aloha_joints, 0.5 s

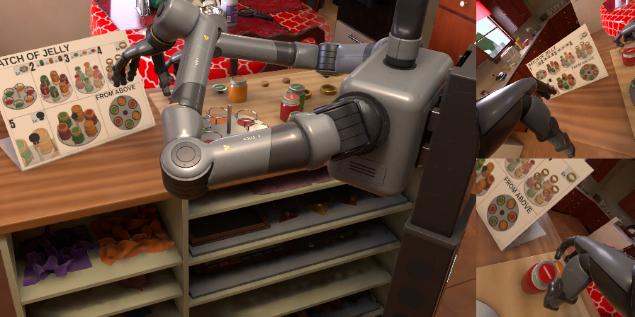R joints 55 39 -43 76 42 -67 36, 750 -189 100, 0 -1 -100, 100 7 0, 29, tips 17 15 108, 27 78 109, 6 44 66, -13 41 58. L joints 55 62 -29 121 59 -97 56, 577 184 287, 0 0 -100, -100 0 0, 96, tips 17 13 122, 29 -106 123, 6 -107 125, -18 -107 121. Torso joints 654. Base. Camera -217 1118 870, 42 -73 -54, -85 -52 4
[0.960, 1.080, -0.515, 2.111, 1.034, -1.688, 0.980, 1.00, 0.017, 0.013, 0.122, 0.029, -0.106, 0.123, 0.006, -0.107, 0.125, -0.018, -0.107, 0.121, 0.964, 0.673, -0.753, 1.318, 0.725, -1.178, 0.620, 0.31, 0.017, 0.015, 0.108, 0.027, 0.078, 0.109, 0.006, 0.044, 0.066, -0.013, 0.041, 0.058, 0.654, 0.000, 0.000, 0.000]

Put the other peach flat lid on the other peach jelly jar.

[0.957, 1.082, -0.513, 2.115, 1.033, -1.687, 0.981, 1.00, 0.017, 0.013, 0.122, 0.029, -0.106, 0.123, 0.006, -0.107, 0.125, -0.018, -0.107, 0.121, 1.149, 0.522, -0.843, 0.758, 0.906, -0.929, 0.328, 0.39, 0.017, 0.010, 0.113, 0.027, 0.083, 0.115, 0.006, 0.044, 0.074, -0.013, 0.040, 0.066, 0.655, 0.000, 0.000, 0.000]
